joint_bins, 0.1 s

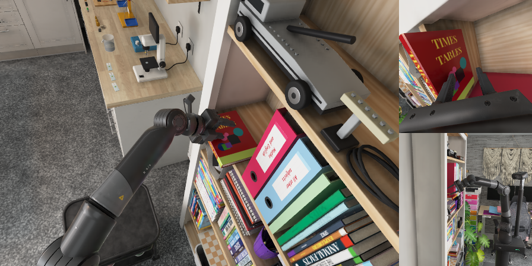R joints 30 8 -24 72 -37 53 -43, 362 -562 1413, 1 -87 -49, 0 -49 87, 50. Camera -65 -210 2067, 53 -32 -79, -37 -92 12

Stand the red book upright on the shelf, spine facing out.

120 118 131 143 108 127 146 116
